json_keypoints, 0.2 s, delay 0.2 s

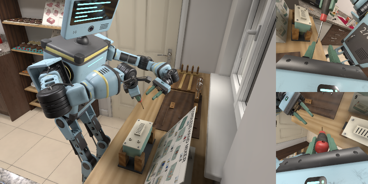R 443 -118 252, 9 52 -85, 51 -75 -41, 33. L 476 24 183, -46 -81 -36, -88 40 24, 42. Base. Camera 714 -910 760, -28 82 -50, 94 33 2
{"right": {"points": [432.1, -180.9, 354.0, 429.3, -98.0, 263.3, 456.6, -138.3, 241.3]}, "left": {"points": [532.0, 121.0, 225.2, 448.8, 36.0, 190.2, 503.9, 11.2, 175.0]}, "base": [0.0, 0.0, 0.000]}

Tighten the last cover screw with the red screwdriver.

{"right": {"points": [441.5, -178.6, 379.1, 438.7, -128.2, 269.7, 458.4, -133.8, 268.6]}, "left": {"points": [532.2, 121.0, 225.0, 448.9, 36.0, 190.1, 504.0, 11.2, 174.8]}, "base": [0.1, -0.2, 0.000]}
